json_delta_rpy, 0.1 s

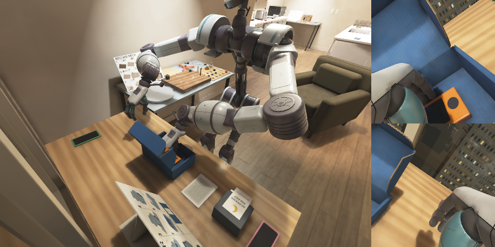R 616 -240 156, 1 -1 -100, 100 2 1, 49, tips 21 23 153, 30 93 155, 6 93 155. L 617 18 28, 1 2 -100, -100 -1 -1, 73, tips 22 -11 153, 30 -104 155, 6 -105 155. Base. Camera 1031 522 751, -58 -54 -62, -70 71 4

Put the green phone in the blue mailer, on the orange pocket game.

{"right": {"grip": 0.41}}
